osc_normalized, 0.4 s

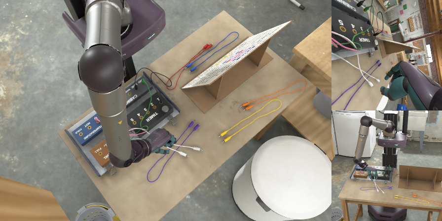R 444 -83 101, 43 27 -86, -42 91 8, 10, tips 15 29 124, 15 65 125, 6 43 74, -10 40 66, -22 39 60. Base. Camera 696 -234 1149, -33 21 -92, 63 77 -5

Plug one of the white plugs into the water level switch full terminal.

[0.153, 0.176, -0.195, 0.004, -0.159, 0.151, 0.78, 0.000, 0.000, 0.000, 0.000, 0.000, 0.000, 0.000, 0.000, 0.000, 0.000, 0.000, 0.000, 0.000, 0.000, 0.000, 0.000, 0.000, 0.000]
